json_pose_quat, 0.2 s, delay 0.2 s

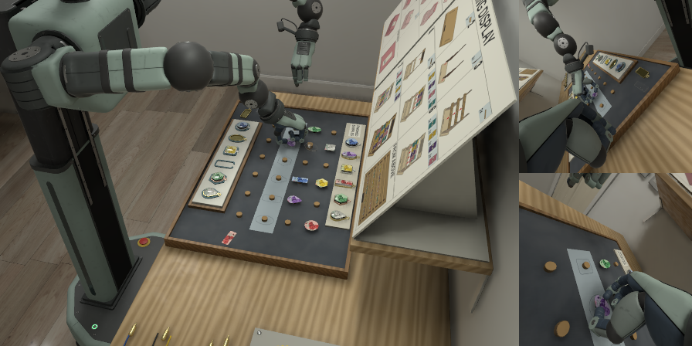R 502 111 24, 1 0 -100, 88 48 1, 8, tips 15 24 90, 15 53 92, 5 36 59, -8 34 53. L 476 315 84, 0 0 -100, -2 100 0, 0, tips 18 -37 68, 15 -40 104, 5 -37 63, -8 -34 56. Base. Camera 705 -895 805, -21 73 -65, 97 26 -3
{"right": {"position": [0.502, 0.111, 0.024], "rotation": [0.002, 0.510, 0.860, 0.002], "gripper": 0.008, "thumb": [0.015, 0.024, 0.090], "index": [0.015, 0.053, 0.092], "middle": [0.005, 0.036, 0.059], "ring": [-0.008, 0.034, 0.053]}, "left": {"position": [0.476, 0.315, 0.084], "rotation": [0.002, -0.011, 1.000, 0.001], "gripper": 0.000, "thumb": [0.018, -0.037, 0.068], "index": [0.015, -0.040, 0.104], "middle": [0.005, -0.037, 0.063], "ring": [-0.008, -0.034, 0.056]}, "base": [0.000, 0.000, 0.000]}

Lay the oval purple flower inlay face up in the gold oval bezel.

{"right": {"position": [0.501, 0.111, 0.027], "gripper": 0.000, "thumb": [0.015, 0.028, 0.089], "index": [0.016, 0.050, 0.091], "middle": [0.005, 0.036, 0.056], "ring": [-0.008, 0.034, 0.049]}, "left": {"thumb": [0.018, -0.038, 0.068], "middle": [0.005, -0.036, 0.063]}}
